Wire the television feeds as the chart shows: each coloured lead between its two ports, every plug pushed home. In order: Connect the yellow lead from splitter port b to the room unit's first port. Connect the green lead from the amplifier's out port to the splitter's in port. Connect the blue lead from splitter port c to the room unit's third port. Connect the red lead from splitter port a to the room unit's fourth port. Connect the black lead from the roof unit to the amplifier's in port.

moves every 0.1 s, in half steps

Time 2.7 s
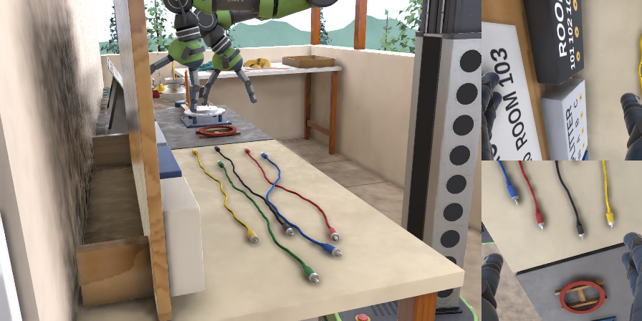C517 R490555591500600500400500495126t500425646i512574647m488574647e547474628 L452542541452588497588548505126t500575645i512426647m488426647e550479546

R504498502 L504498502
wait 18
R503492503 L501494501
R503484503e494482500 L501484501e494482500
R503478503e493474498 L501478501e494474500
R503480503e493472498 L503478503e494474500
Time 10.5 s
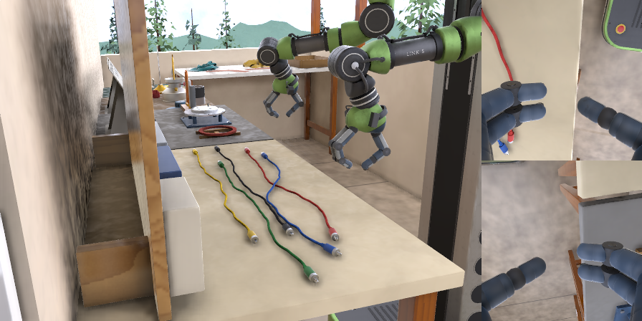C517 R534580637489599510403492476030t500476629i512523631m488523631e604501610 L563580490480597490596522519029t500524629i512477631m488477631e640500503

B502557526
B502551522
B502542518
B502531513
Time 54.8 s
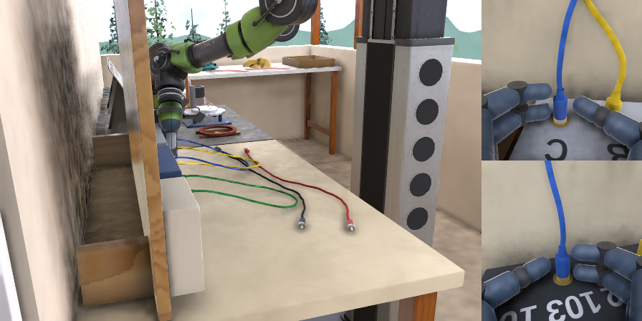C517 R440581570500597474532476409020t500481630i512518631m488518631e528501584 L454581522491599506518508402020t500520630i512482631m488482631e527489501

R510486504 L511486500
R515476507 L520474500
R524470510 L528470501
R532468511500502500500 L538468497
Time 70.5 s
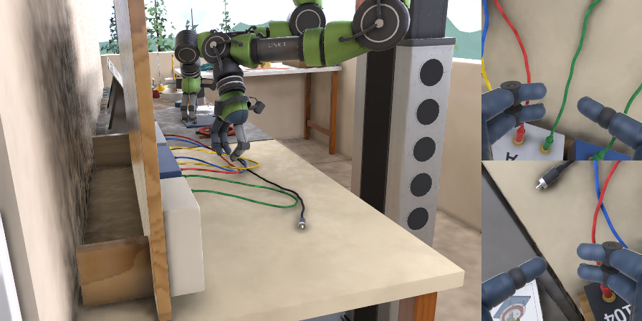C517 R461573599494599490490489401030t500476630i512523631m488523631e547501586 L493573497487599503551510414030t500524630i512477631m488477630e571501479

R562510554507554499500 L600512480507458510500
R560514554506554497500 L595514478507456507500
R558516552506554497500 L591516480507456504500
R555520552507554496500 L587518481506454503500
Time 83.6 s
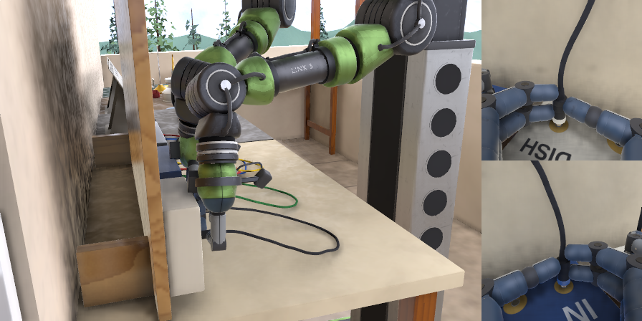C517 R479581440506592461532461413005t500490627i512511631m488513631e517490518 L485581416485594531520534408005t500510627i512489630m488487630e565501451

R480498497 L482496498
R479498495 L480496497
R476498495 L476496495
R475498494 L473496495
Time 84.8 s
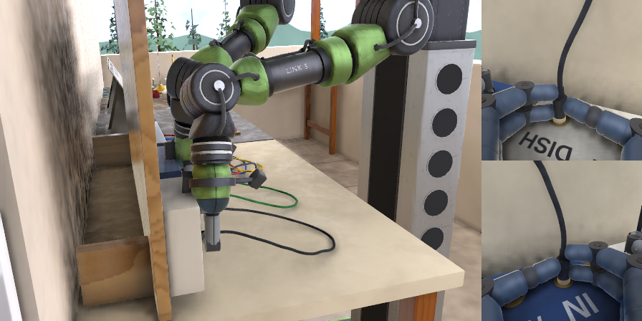C517 R477581439505592461532461413005t500490627i512511631m488513631e515489516 L483581415485594531520534408005t500510626i512489630m488487631e562501450

R501498501t500513492i500487492 L501498501
Rt500508495i500491494m500490494 L501498501t500492495i500508495m500509495
Rt500499500i500499498m500498497 Lt500501500i500500499m500502498
Rt500492502i500505499m500504499 L500496503t500508503i500495501m500497500
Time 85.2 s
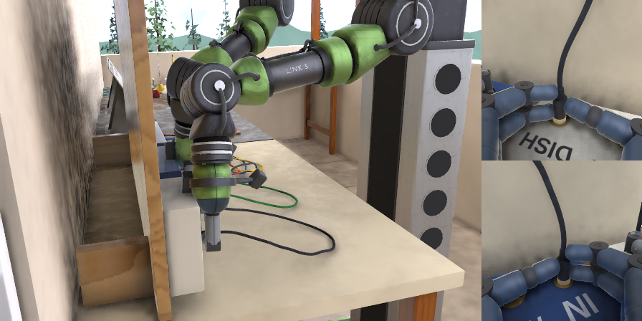C517 R477581439505592461532461413007t500489627i512512631m488514631e515490517 L483581415485594531520534408007t500511627i512488630m488486631e563501450

Rt500491503i500506500m500504499 Lt500509503i500494501m500496500
Rt500491503i500506500m500504500 Lt500508503i500494500m500496500
Rt500496501i500503500 Lt500504501i500497500
Rt500499500i500501500m500501500 Lt500501500i500499500m500499500
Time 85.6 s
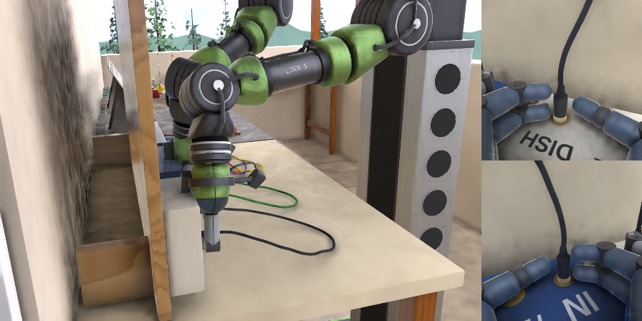C517 R476581439505592461532461413020t500480630i512518630m488517631e515490517 L483581415485594531520534408020t500519630i512482631m488482631e563501451

R504496504t500501500 L504496502t500499500
R510486510 L511486500i500501500
R515476516 L518476499
R521468522 L527468502
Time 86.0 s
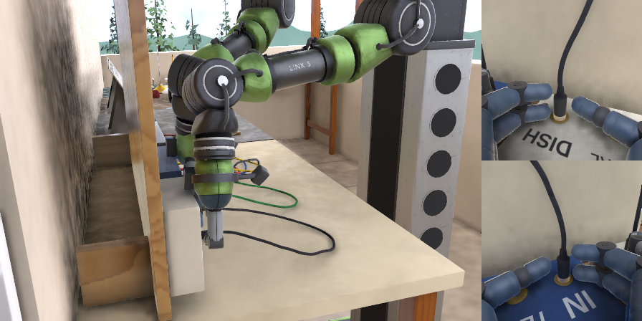C517 R478579440505592461532461413019t500481630i512518630m488517630e517491519 L484579415485594531520534408019t500518630i512483631m488482631e565501451

R528466529t500496500i500504500m500504500 L535466508t500504500i500496500m500496500
R538462555t500495500i500505500m500505500 L549460522t500505500i500495500
R547458587t500496500i500504500m500504500 L563456534t500504500i500496500
R551460617t500490500i500510500m500510500 L571458543t500510500i500490500m500490500
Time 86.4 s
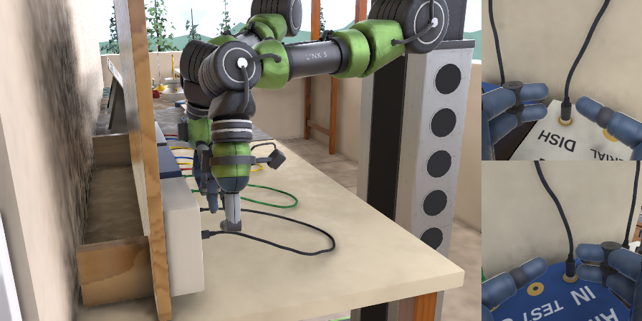C517 R483574449505592461532461413028t500477630i512522630m488522631e522496529 L492573418485594531520533408027t500523630i512479631m488479631e572501455

R549464638t500496500i500504500m500504500 L574464548t500504500i500496500m500496500
R546472647t500492500i500508500m500508500 L572470550t500508500i500492500m500492500
R543478652t500496500 L571478551
R543482652 L570482550
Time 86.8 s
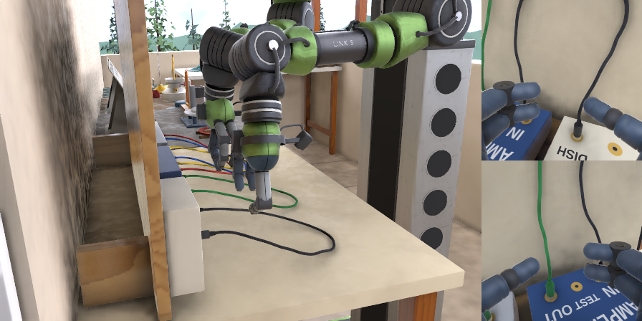C517 R490569471505592460532461414043t500469630i512530631m488530631e532501550 L503569425485594531520533408043t500531630i512471631m488471631e584499460

R544486651 L572486550
R550490648 L578488550
R557492641 L584492550
R559494615 L580494543
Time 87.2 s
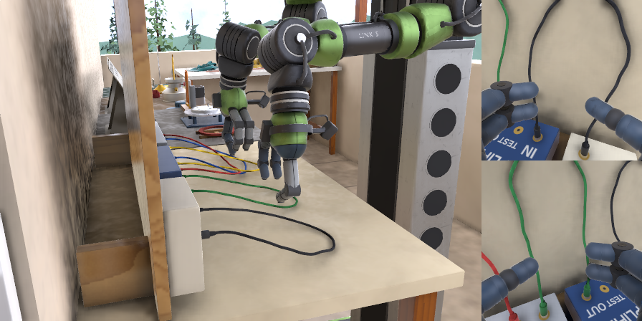C517 R497568493505592461532461414045t500469630i512531631m488531631e544500570 L514567433485594531520533408045t500532630i512470631m488470631e596495464

R556496582 L568496534
R540498545 L546498520
hold
R508500506
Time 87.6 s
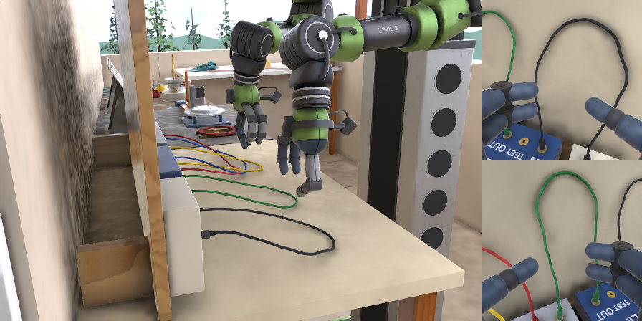C517 R503567501505592460532461414045t500468630i512531631m488531631e550498580 L521567436485594531520533408045t500532630i512470631m488470631e604492467

hold
L501500501
hold
R500500506
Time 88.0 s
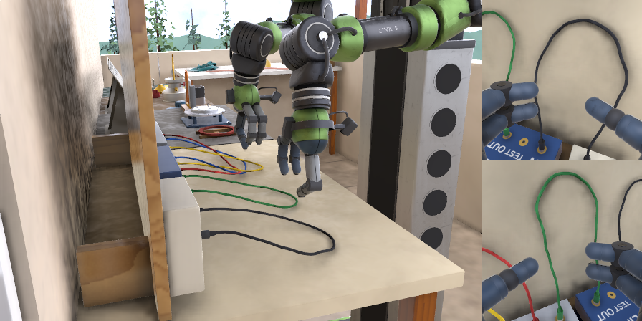C517 R503567501505592461532461414045t500468630i512531631m488531631e550498581 L521567436485594531520533408045t500532630i512470631m488470631e605491467

R494500520503500500500
R483498541504500499500
R467496576507502499500
R454494605509502497500
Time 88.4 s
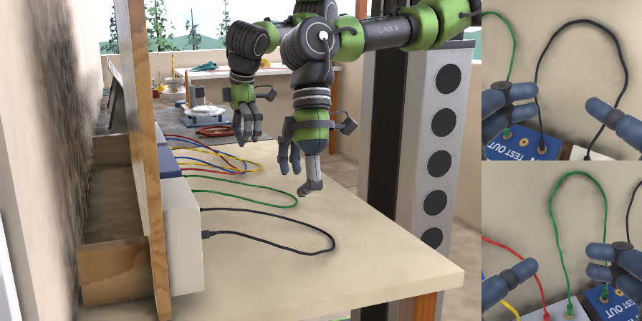C517 R500567508506593463531463413045t500468630i512531631m488531631e553497581 L522567436485594531520533408045t500532630i512470631m488470631e605491467

R446494629510504499500
R441494639510504499500
R441494644510504499500
R438494644511504500500
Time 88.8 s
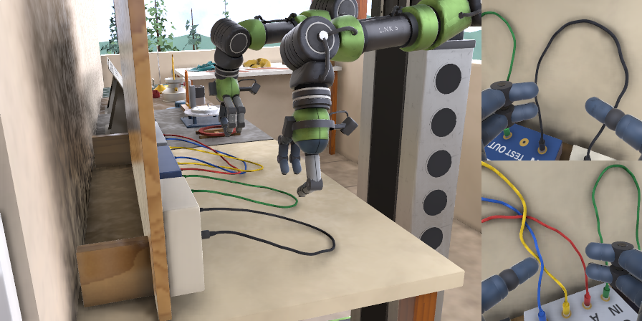C517 R491566529507594466529466411045t500468630i512531631m488531631e564495577 L522567437485594531520533408045t500532630i512470631m488470631e605491467

R438494644511502500500
R438496644511502500500
R438494644511502500500
R440496643511504500500
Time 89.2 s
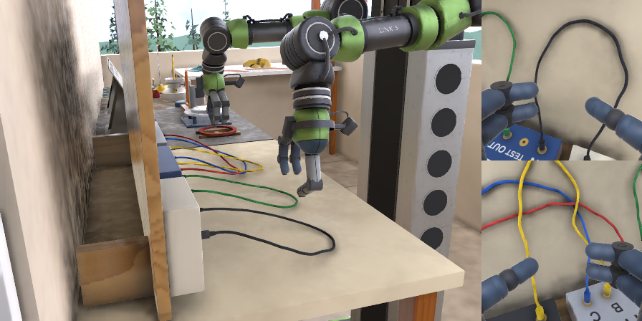C517 R482565550507595471528470409045t500468630i512531631m488531631e568496564 L522567436485594531520533408045t500532630i512470631m488470631e605491467

R449494623513504499500
R461496598
R476496562510502499500
R486498532
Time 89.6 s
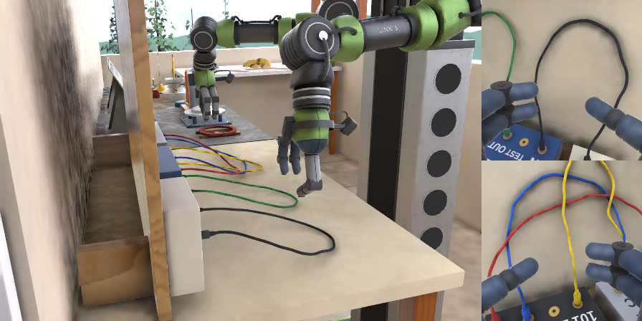C517 R476565565507597475526474407045t500468630i512531631m488531631e562498556 L521567436485594531520533408045t500532630i512470631m488470631e605491467

hold
hold
hold
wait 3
R499502499
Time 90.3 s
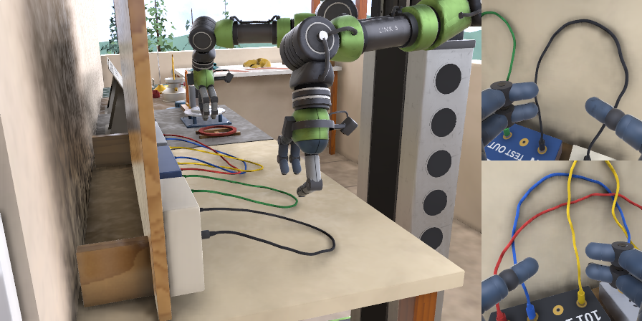C517 R475565566507597476526475407045t500468630i512531631m488531631e561498556 L522567436485594531520533408045t500532630i512470631m488470631e605491467

hold
hold
hold
hold
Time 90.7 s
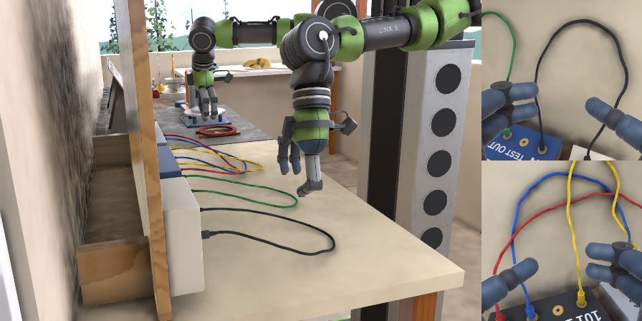C517 R475565565507597476526475407045t500468630i512531631m488531631e561498556 L522567436485594531520533408045t500532630i512470631m488470631e605491467

hold
hold
hold
hold
